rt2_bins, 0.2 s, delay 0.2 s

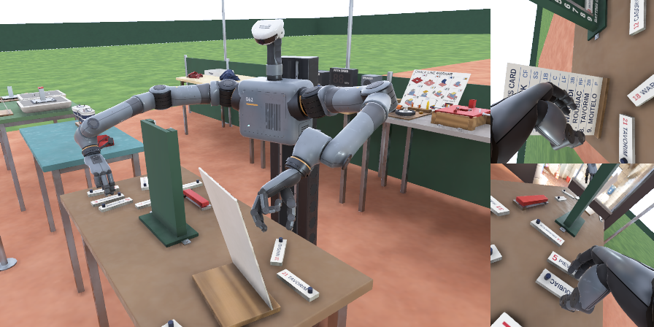R 652 -357 52, -1 -1 -100, 26 96 -1, 45, tips 16 16 124, 26 77 125, 6 77 125, -13 40 67. L 664 428 156, 43 37 -83, -61 79 4, 44, tips 17 -16 124, 26 -77 125, 6 -77 125, -13 -40 67. Base. Camera 1345 895 612, -73 -60 -34, -63 78 -3

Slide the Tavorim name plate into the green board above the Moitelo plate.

0 128 128 128 128 128 128 136 128 128 128 128 128 128 128 128 128 128 128 128 127 139 121 112 138 148 137 128 128 128 128 128 128 128 128 128 128 128 128 128 128 128
